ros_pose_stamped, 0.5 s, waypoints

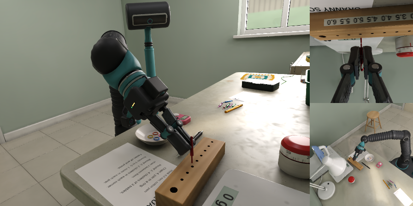R 683 160 74, 53 53 -66, -71 71 0, 4. Camera 991 91 261, -95 7 -32, 10 99 -8
pose: {position: {x: 0.6828, y: 0.1596, z: 0.0743}, orientation: {x: -0.349, y: 0.842, z: 0.159, w: 0.379}}
gripper: {position: 0.0044}

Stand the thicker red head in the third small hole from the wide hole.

pose: {position: {x: 0.6838, y: 0.1602, z: 0.0688}, orientation: {x: -0.351, y: 0.842, z: 0.157, w: 0.378}}
gripper: {position: 0.0000}
